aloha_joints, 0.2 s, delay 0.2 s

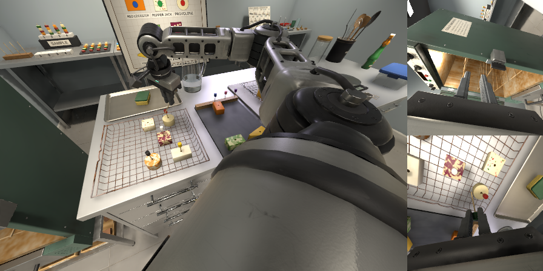R joints 95 64 -91 104 -101 92 -53, 462 -348 146, 15 -18 -97, 99 6 14, 12. L joints 7 63 -57 141 124 69 4, 398 215 140, 100 0 0, 0 0 -100, 22. Torso joints 471. Base. Head -54 48. Camera 87 -64 443, 40 -54 -74, -80 -59 0
[0.121, 1.100, -0.998, 2.470, 2.166, 1.211, 0.077, 0.20, 1.657, 1.118, -1.597, 1.816, -1.755, 1.610, -0.927, 0.11, 0.471, 0.000, 0.000, 0.000, -0.934, 0.833]

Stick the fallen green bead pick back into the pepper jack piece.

[0.123, 1.101, -0.997, 2.473, 2.169, 1.212, 0.075, 0.20, 1.712, 0.837, -1.754, 1.808, -2.040, 1.720, -1.018, 0.00, 0.470, 0.000, 0.000, 0.000, -0.934, 0.833]
